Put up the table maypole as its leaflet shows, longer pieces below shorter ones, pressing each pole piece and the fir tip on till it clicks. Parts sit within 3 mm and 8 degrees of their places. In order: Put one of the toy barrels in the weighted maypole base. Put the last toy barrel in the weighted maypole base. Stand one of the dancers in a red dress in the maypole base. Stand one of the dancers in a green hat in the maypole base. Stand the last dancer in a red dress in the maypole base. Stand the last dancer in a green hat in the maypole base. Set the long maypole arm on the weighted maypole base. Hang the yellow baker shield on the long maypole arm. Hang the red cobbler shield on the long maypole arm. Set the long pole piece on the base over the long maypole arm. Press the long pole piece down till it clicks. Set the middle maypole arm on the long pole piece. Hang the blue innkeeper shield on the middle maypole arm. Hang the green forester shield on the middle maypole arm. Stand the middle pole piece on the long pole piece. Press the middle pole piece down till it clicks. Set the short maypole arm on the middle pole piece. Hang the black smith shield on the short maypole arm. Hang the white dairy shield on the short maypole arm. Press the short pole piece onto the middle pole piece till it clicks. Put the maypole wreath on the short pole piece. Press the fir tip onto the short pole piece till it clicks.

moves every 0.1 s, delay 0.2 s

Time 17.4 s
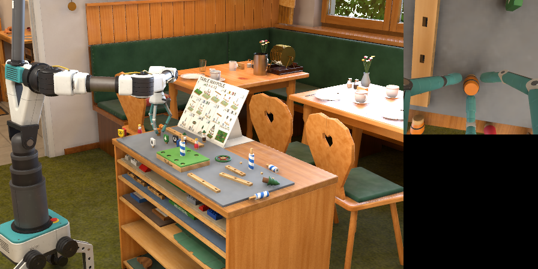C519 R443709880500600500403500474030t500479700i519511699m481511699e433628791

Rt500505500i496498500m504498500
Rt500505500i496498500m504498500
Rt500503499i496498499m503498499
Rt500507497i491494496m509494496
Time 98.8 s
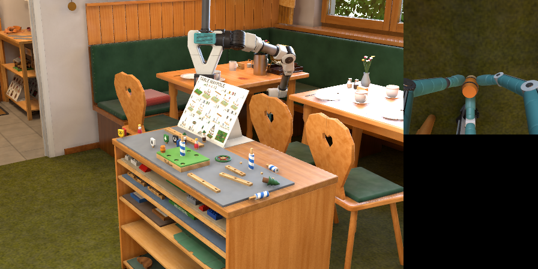C519 R624800999500600501502501400020t500484698i513508699m485508699e641651999

R508426489
R507426490m517492493
R506426491
R506425492
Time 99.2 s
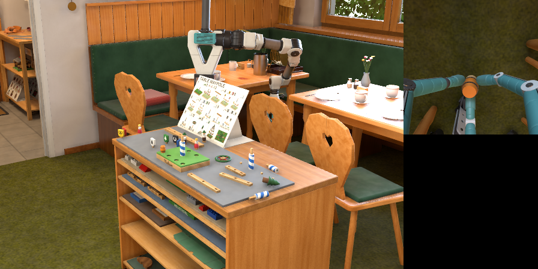C519 R627776999500600501502501400020t500484698i513508699m485508699e647637999

R505425494
R504425495
R503425496
R502425498
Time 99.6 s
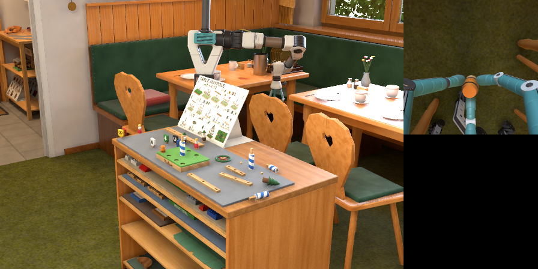C519 R629752999500600501502501400020t500484698i513508699m485509699e649630999

R500425500
R498425502
R494426505
R491426507
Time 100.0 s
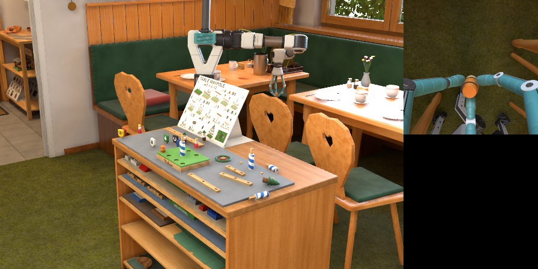C519 R630727999500600501502501400020t500484698i513508699m485509699e648627999

R485428511
R480430515
R472435521
R465441526
